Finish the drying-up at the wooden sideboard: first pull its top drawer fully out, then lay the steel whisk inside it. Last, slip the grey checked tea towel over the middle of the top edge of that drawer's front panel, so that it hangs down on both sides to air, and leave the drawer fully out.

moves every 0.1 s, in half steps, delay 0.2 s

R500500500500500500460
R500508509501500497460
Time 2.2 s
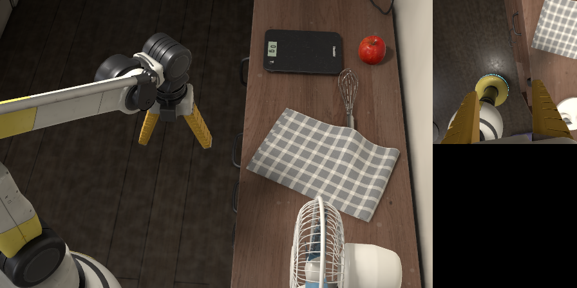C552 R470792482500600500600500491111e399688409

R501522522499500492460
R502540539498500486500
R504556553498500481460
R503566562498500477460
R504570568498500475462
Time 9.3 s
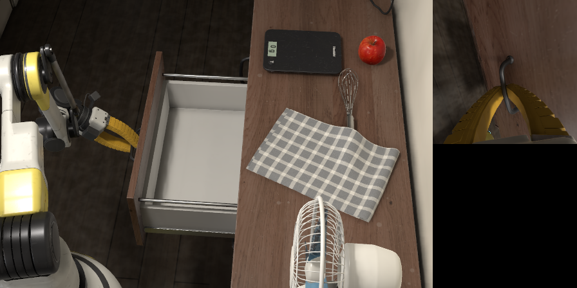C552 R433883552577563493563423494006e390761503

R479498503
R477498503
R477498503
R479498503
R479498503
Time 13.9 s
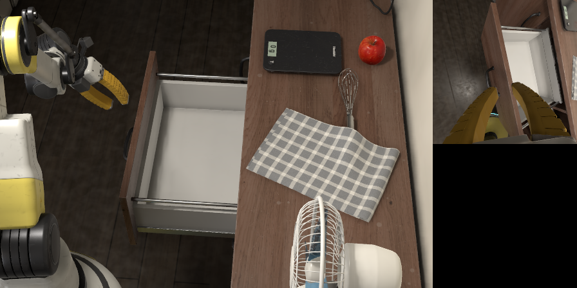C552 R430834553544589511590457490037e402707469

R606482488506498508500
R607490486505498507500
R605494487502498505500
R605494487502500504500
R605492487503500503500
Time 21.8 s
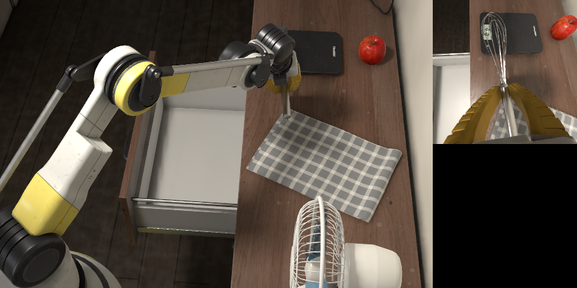C552 R531828555515593534599484499017e452721464

R395504480495502509500
R395504480497502508500
R395506480498502510500
R398516481496504511500
R403528483495504509500
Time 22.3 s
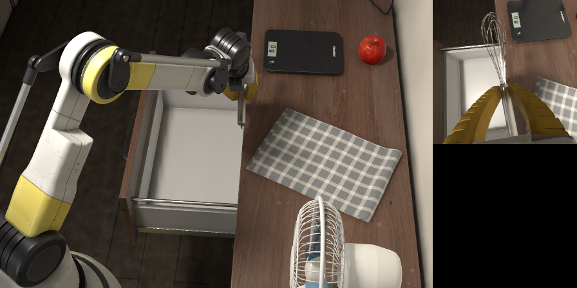C552 R503829549510594532599490496017e440710460

R415550485497502508500
R431572487
R458590494498500505500
R477600497
R491602500
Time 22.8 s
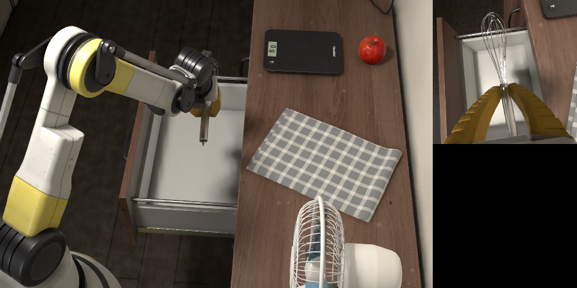C552 R483845545507595530600495494017e437712464

R498602501
R500606500
R500606500
R500604500
R500600500
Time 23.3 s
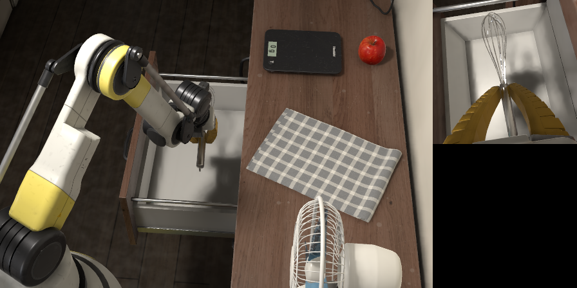C552 R481873545506595530600496494017e446731478

R500588500
R500568500
R499550498
R500540500
R500532500
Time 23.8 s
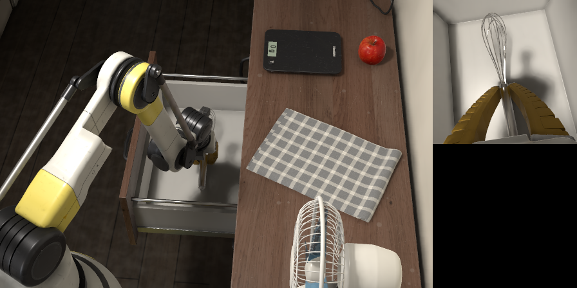C552 R481894545506595529600496494017e451749486

R500528500
R500516500
R500506500
hold
hold
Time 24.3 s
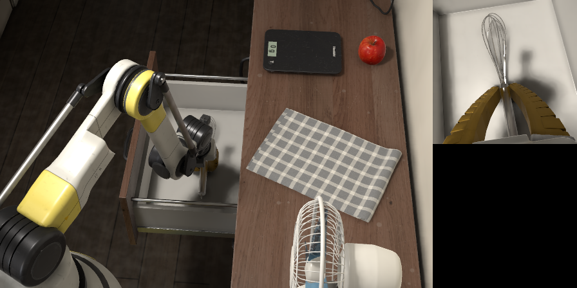C552 R481900545506596529600496494017e451754487

R500500500500500500493
hold
hold
hold
R500500500
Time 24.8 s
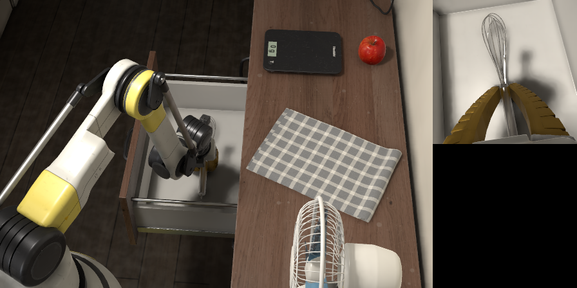C552 R481900545506596529600496494017e451754487

hold
hold
hold
R500500500500500500524
hold
hold
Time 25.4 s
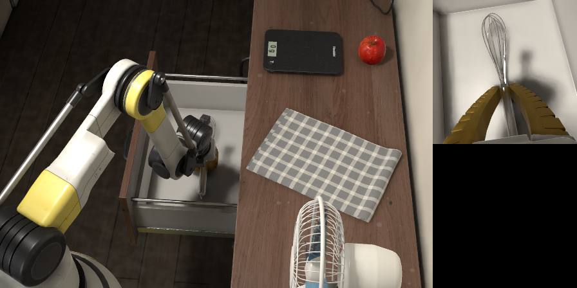C552 R481900545506596529600496494022e451754487

hold
R500496500
R500480500
R500458500498502501500
R500432500
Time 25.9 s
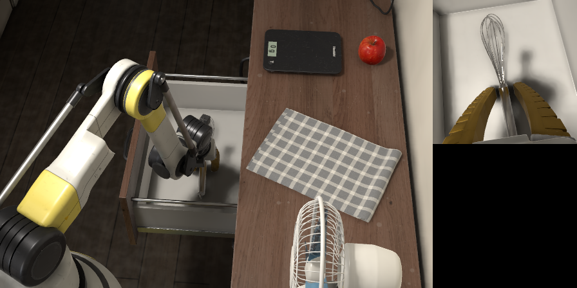C552 R481899545506596529600496494040e451753487

R500414500
R500400500498504501500
R500396500498506501500
R500392500497510503500
R502390499495512504500
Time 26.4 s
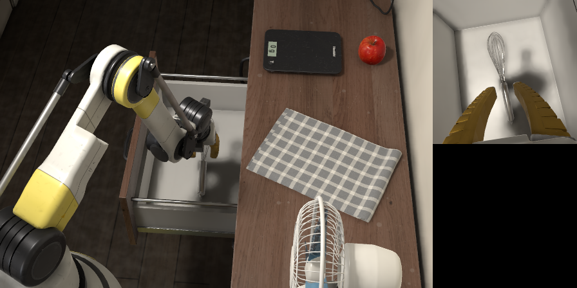C552 R481878545505596527600497492040e446733479

R502394499493512505500
R502394499493512503500
R510394493495514502500
R525402487495514504529
R550416474493514505500
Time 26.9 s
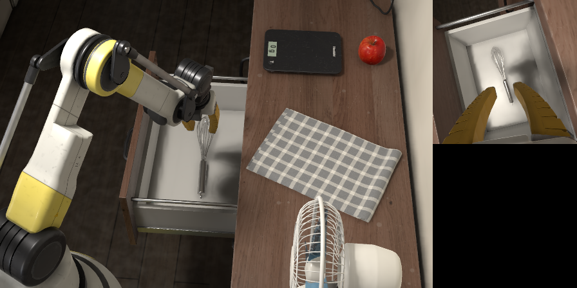C552 R482849545504598521598500481040e437714467

R572432464493514505500
R584460459495512502500
R593480453495510502500
R596492451495510502500
R600494450495510502500
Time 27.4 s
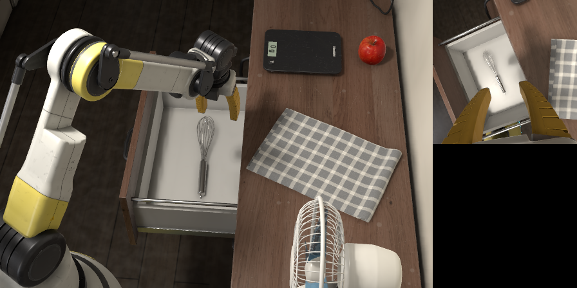C552 R498831537503599515595502470070e441709458

R598496450495508502500
R596496451495508502500
R596496451496510500500
R596496451496510500500
R595494452495508502500
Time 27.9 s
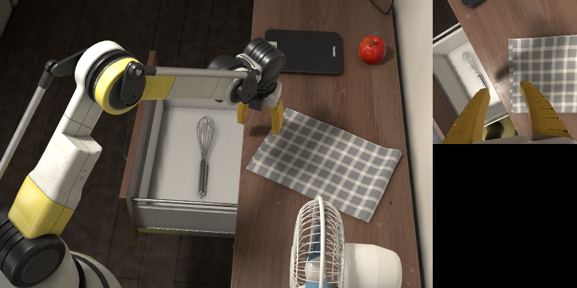C552 R524830524500599510592504462070e453716455

R598496450495508502500
R598496450496508500500
R595496452496510500500
R596496451494510501500
R595498452495508502500
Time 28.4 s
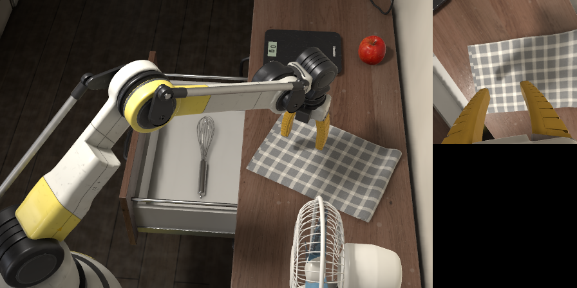C552 R550828511498600506589504455070e466726452

R593500453496508502500
R595506452497506499500
R588514457497504499500
R575520463
R554520474
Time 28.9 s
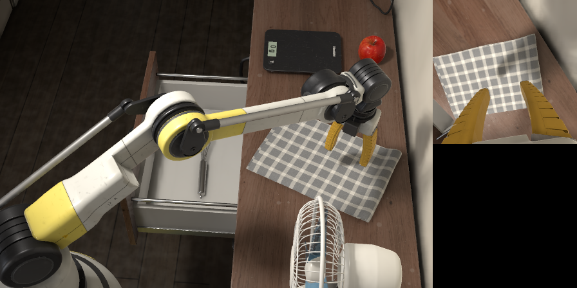C552 R576828498496600502586505449070e481748449

R538516483
R519508494
hold
hold
hold
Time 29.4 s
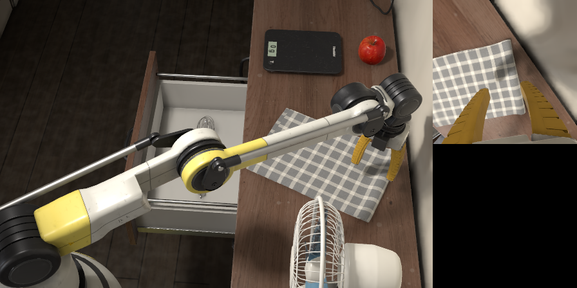C552 R587832493496600502585504448070e487764448

hold
R500502500
R504508498503500497500
R505518498507498495500
R507526497510496493500
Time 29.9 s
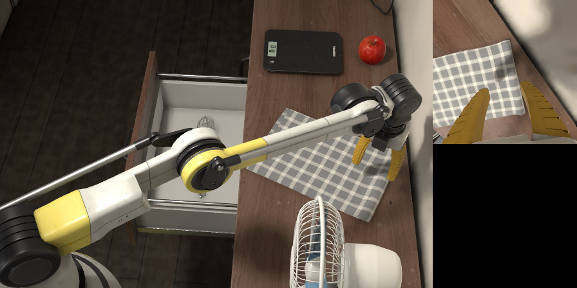C552 R587832493497600502585504448070e486762448

R509532496510496493500
R505534498507498495500
R502536499
R501534502
R502528499
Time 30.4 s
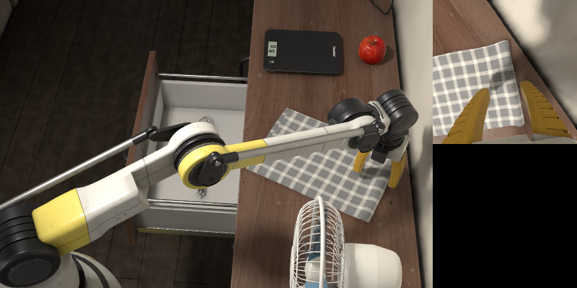C552 R588840492502600509587503450070e486757446

R500514500
hold
hold
hold
R496504502500500500486
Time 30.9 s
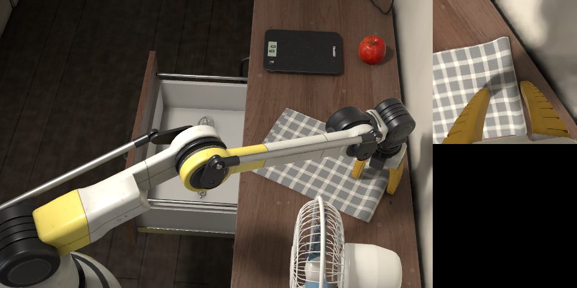C552 R588845492501600509587503450070e486759446

R493506505500500500472
R490508507
R488508507500500500460
R485508511500500500462
R487510510499500498490
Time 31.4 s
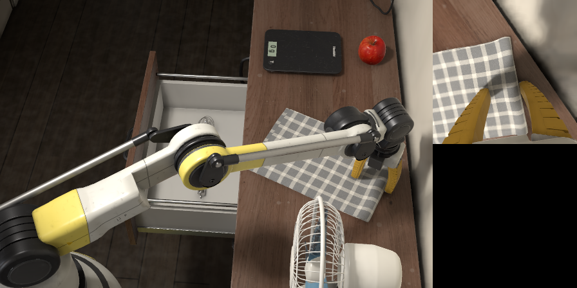C552 R587845493501600509587504450048e486758446

R492508506499500498490
R492506506500500500490
R493508505500500500490
R497508503500500500490
R502506499500500500490
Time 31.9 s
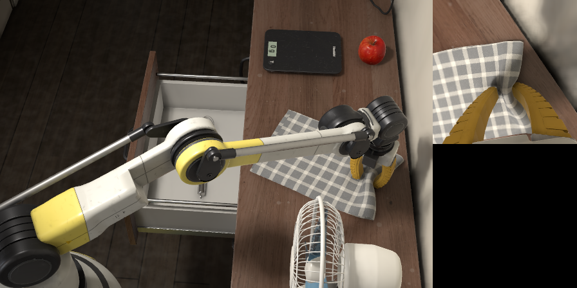C552 R584845495501600509587504450020e484754447

R502506499500500500490
R502506499499500498490
R501506502499500498490
R502506499500500500493
R502506499500500500494
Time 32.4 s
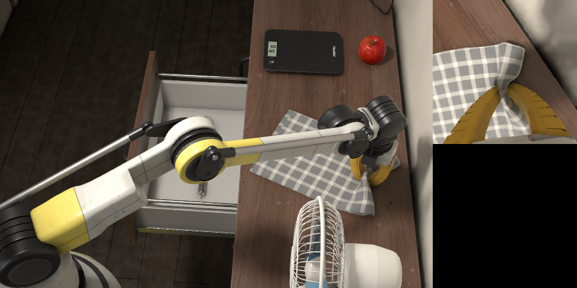C552 R584845495501600509587503450012e484754447

R502506499499500498493
R502506499499500498492
R502506499500500500494
hold
hold
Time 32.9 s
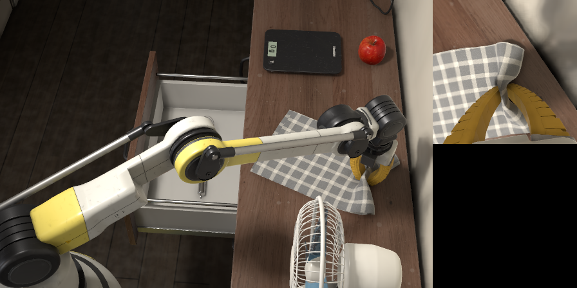C552 R584845495501600509587504450008e484754447

hold
hold
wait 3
R497488503
R490470507
R481456511
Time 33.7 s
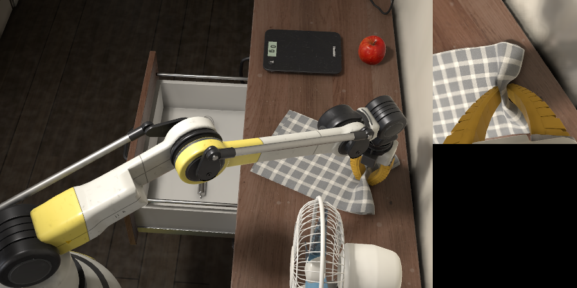C552 R584844495501600509587504450006e484753447

R475446513499498498500
R470442517
R463438521500496500490
R454432525498492501500
R446424530498490501500
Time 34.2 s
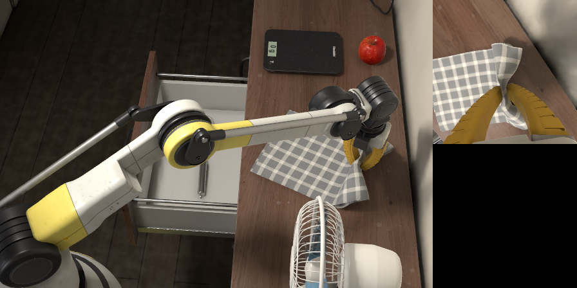C552 R577830499502600509588503452006e478739448

R439420535498490501500
R438422534498490501500
R436422534498490501500
R438422534498490501500
R436424534498490501500
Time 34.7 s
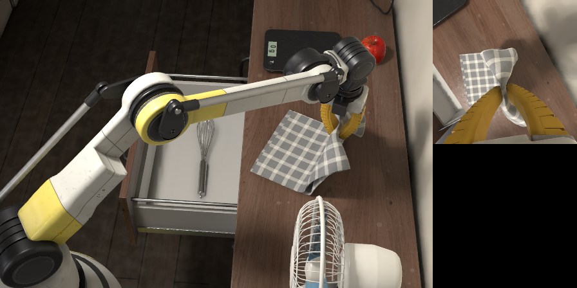C552 R561809507501600507592502460005e465723449

R435426535498490501500
R428430536496488502500
R425436537496488502500
R421444539498488501500
R416450541498488501500
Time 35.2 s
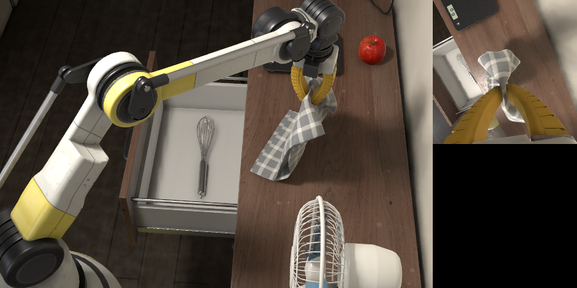C552 R543790517501600505595501469005e453712449

R410456544498488501500
R412466543498488501500
R410474544498488501500
R406478544498488501500
R406480544496488502500
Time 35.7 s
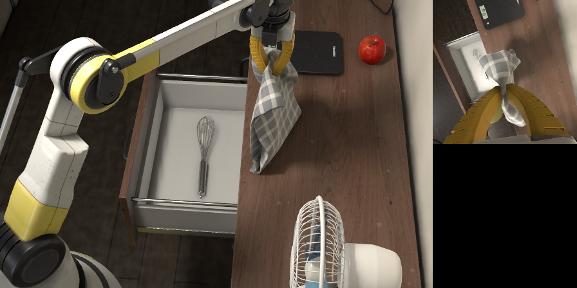C552 R519779528501600503598500479005e439703449

R407482543496488502500
R416484541498488501500
R426484535498490501500
R443488525499492503500
R462492519
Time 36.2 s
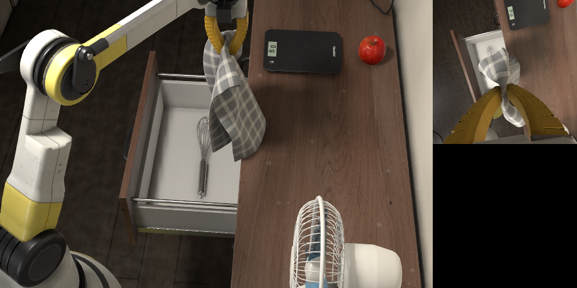C552 R495775538501600500599499489005e429700449

R481496511501498502500
R493498503500498500500
hold
hold
hold
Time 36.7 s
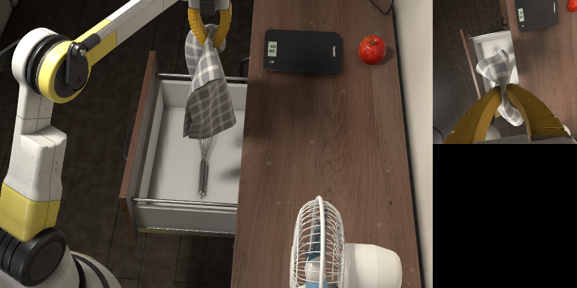C552 R490774541501600500600499492005e427699449

hold
hold
hold
hold
hold
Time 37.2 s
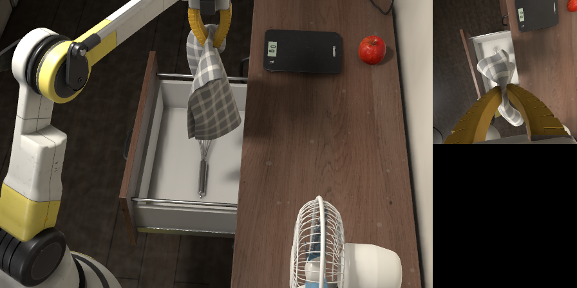C552 R490774541501600500600499492004e427699449

hold
hold
hold
R488516503
R476536506
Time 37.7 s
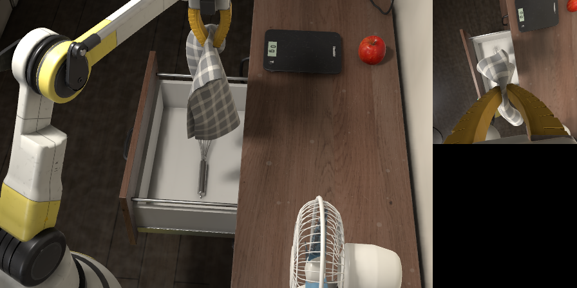C552 R490774541501600500600499492004e427699449

R462556512
R454568514
R448576516
R446578517
R444580516501500502500
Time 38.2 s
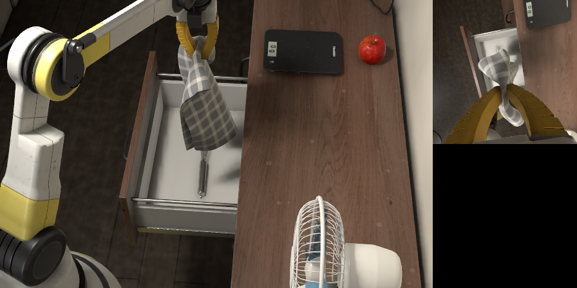C552 R480789544501600500600499492004e425699451

R444580516
R444580516
R444578518
R440574518
R437564515500500500500
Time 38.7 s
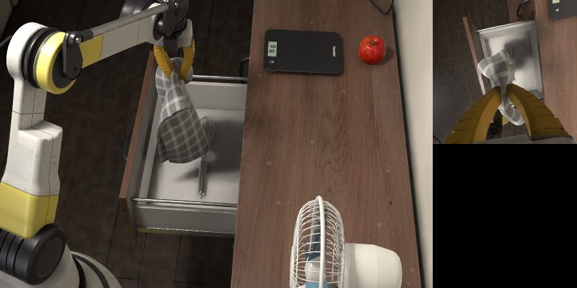C552 R465811548501600500600499492005e423702457

R436550513499500498500
R437536510499500498500
R433526507498500496500
R431518506500500496500
R429514507499500494500
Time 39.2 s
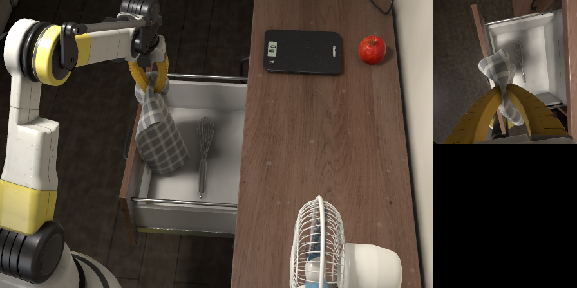C552 R448824551503600500600497491004e418704463

R429514507499498494500
R432518508499498492500
R433524507499500487500
R437530506499500483500
R439536505497500479500
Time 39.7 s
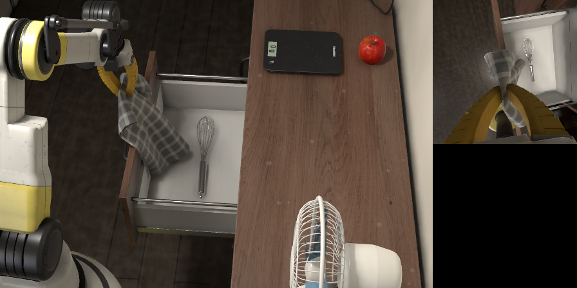C552 R429829552512599499599488492005e409705466

R445544504497500477500
R452552506497500477500
R460558504497500477500
R469562503497500477500
R477566503497500477500
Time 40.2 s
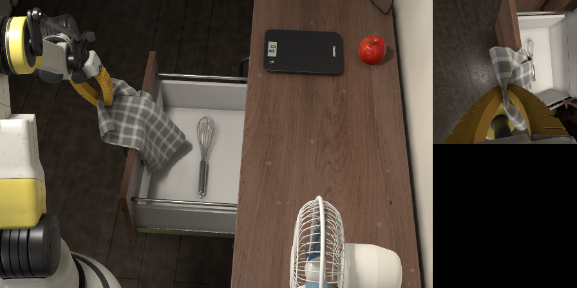C552 R416841553532595498594468492005e399713476

R487568501497500479500
R498570501498500481500
R508570499498500481500
R519568498497500484500
R525564498498500486500
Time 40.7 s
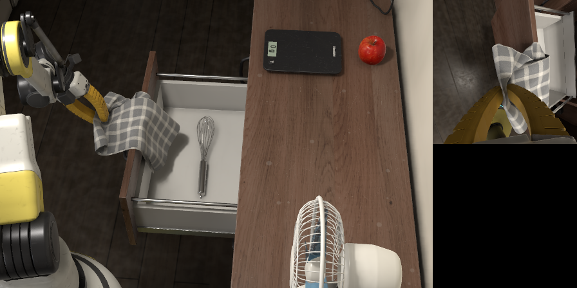C552 R414860554550587496586450493005e391729489

R525552498498500490500
R519538498499500494500
R510520498
R504506498
hold
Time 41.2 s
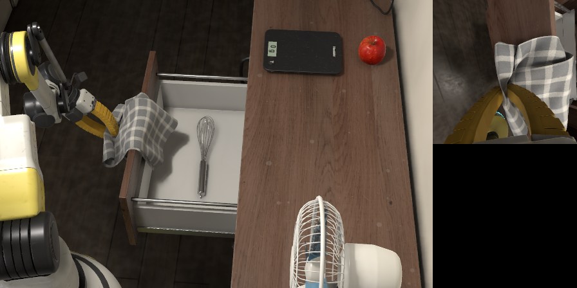C552 R419872553557582496582443493005e390740495

hold
hold
hold
hold
hold
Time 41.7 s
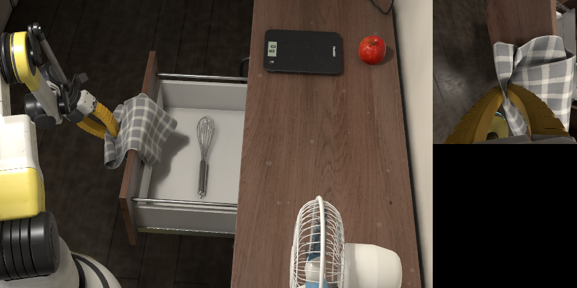C552 R419872553557582496582443493005e390740495

hold
hold
hold
hold
hold
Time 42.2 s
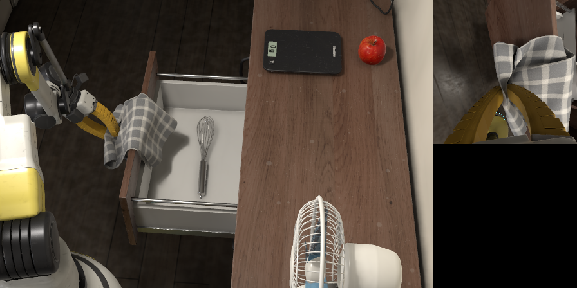C552 R419872553557582496582443493005e390740495

hold
R500500500500500500533
hold
hold
hold
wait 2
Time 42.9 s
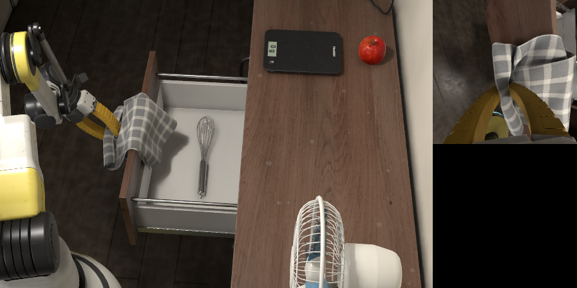C552 R419872553557582496582443493036e390740495

R496496502
R486484502
R473470503
R466458502
R464448503499500503500
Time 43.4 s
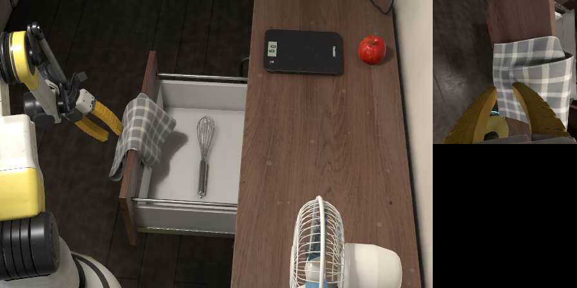C552 R417870553557582496582443493036e389738494

R469440503501500506500
R473430503500500511500
R481418502501500517500
R488410503502500523500
R496402500502500525500
